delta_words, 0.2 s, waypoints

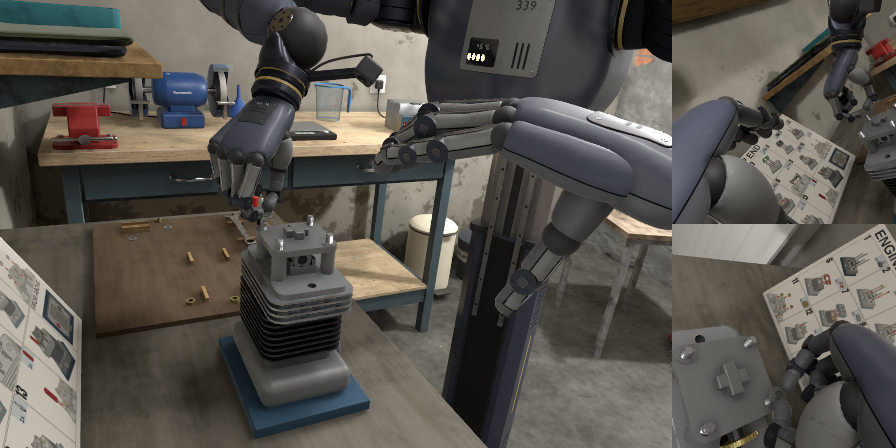R -72 216 554, 0 100 0, -39 0 -92, 3, tips 18 33 106, 19 58 108, 7 44 68, -10 42 60, -21 40 55. L 91 120 319, -51 76 40, 60 65 -47, 96, tips 15 12 123, 21 -106 124, 4 -107 125, -13 -107 121, -28 -103 103. Base. Camera 1286, 3 36 93, 100 -7 0

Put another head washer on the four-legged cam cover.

R left 1 down 4 away 1 close 3t500501499i501497498m500500500r500500500l500500500 L right 0t500499501i500500500m500501500l500498500 B500500500
